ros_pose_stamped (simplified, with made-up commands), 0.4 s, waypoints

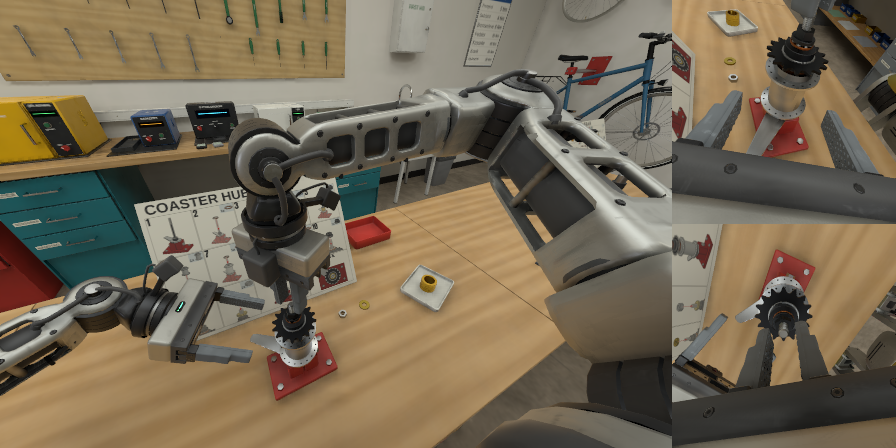R 337 -77 200, 0 0 -100, -83 -56 0, 24. L 372 -11 124, -37 -85 -37, -92 40 0, 80. Base. Camera 119 -40 475, 74 -38 -56, -45 -89 0
right_pose: {position: {x: 0.3370, y: -0.0773, z: 0.2000}, orientation: {x: 0.884, y: -0.467, z: 0.001, w: 0.001}}
right_gripper: {position: 0.0236}
left_pose: {position: {x: 0.3723, y: -0.0111, z: 0.1242}, orientation: {x: 0.452, y: -0.694, z: 0.307, w: 0.469}}
left_gripper: {position: 0.0800}
base: {forward: 0.0000, left: 0.0000, turn_left: 0.000}

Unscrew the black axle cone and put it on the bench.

right_pose: {position: {x: 0.3368, y: -0.0772, z: 0.1784}, orientation: {x: 0.858, y: -0.514, z: 0.001, w: -0.002}}
right_gripper: {position: 0.0238}
left_pose: {position: {x: 0.3724, y: -0.0109, z: 0.1243}, orientation: {x: 0.452, y: -0.694, z: 0.308, w: 0.469}}
base: {forward: -0.0002, left: 0.0000, turn_left: 0.000}
